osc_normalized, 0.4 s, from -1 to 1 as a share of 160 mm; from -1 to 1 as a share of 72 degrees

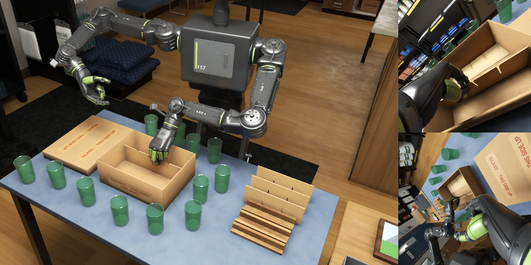R 370 -341 297, 0 100 0, 33 0 -94, 43, tips 15 7 125, 15 87 125, 6 44 75, -10 40 66, -22 39 59. L 430 -113 78, 8 -2 -100, -98 20 -8, 3, tips 14 -37 124, 23 -54 125, 6 -54 125, -10 -43 56, -22 -42 51. Base. Camera 1361 344 981, -77 -24 -60, -32 95 3

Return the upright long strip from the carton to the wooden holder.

[0.000, 0.000, 0.000, 0.000, 0.000, 0.000, 0.11, 0.000, 0.000, 0.000, 0.000, 0.000, 0.000, 0.000, 0.000, 0.000, 0.000, 0.000, 0.000, 0.000, 0.000, 0.000, 0.000, 0.003, 0.038, 0.000, 0.000, 0.000, 0.96, 0.000, 0.000, 0.000, 0.000, 0.000, 0.000, 0.000, 0.000, 0.000, 0.000, 0.000, 0.000, 0.000, 0.000, 0.000, 0.000, 0.000, 0.000]
